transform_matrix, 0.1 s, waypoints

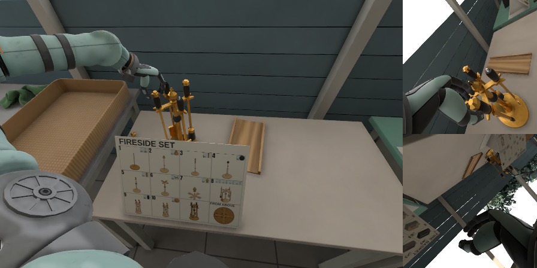R 459 -438 318, 97 -26 -1, 26 96 -5, 16, tips 13 25 105, 20 54 105, 6 53 105. L 460 468 335, -1 0 -100, -98 20 1, 34, tips 13 -16 104, 20 -63 105, 5 -62 105. Base. Head 32 44. Camera 100 44 702, 56 38 -73, 53 -85 -4
right matrix: -0.028 0.258 0.966 0.459 -0.047 0.965 -0.259 -0.438 -0.999 -0.052 -0.015 0.318; gripper: 0.016; thumb: 0.013 0.025 0.105; index: 0.020 0.054 0.105; middle: 0.006 0.053 0.105
left matrix: -0.196 -0.981 -0.012 0.460 -0.981 0.196 0.001 0.468 0.002 0.012 -1.000 0.335; gripper: 0.034; thumb: 0.013 -0.016 0.104; index: 0.020 -0.063 0.105; middle: 0.005 -0.062 0.105
base: 0.000 0.000 0.000
head: 0.559 0.760

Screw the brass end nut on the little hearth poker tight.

right matrix: -0.018 0.260 0.965 0.460 -0.045 0.964 -0.261 -0.438 -0.999 -0.048 -0.006 0.317; gripper: 0.015; middle: 0.006 0.054 0.105
left matrix: 0.572 -0.820 -0.008 0.460 -0.820 -0.572 -0.005 0.467 -0.001 0.010 -1.000 0.335; gripper: 0.035; middle: 0.006 -0.062 0.105
head: 0.557 0.760
